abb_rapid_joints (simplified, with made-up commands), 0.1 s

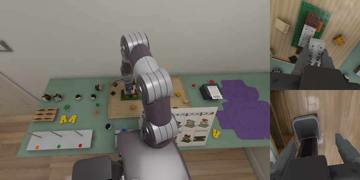R joints -5 -5 41 121 0 24 5, 306 -166 239, 0 0 -100, 0 -100 0, 94. L joints 102 33 34 93 0 19 -97, -18 552 121, 0 1 -100, 8 -100 -1, 31. Torso joints 805. Base. Head 81 57. Camera -49 71 868, 9 54 -84, 99 -16 0
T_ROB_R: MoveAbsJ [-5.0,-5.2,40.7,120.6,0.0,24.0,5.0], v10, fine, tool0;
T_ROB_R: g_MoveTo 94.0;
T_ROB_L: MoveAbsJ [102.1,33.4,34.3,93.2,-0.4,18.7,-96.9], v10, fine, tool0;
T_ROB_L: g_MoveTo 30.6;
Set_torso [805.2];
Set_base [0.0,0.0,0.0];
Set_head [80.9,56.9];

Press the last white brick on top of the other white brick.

T_ROB_R: MoveAbsJ [-4.9,-5.2,40.7,120.7,0.1,23.9,4.8], v10, fine, tool0;
T_ROB_L: MoveAbsJ [99.4,37.7,33.0,88.4,0.3,19.9,-104.4], v300, fine, tool0;
T_ROB_L: g_MoveTo 20.6;
Set_base [-0.1,-0.1,0.0];
Set_head [80.7,56.8];
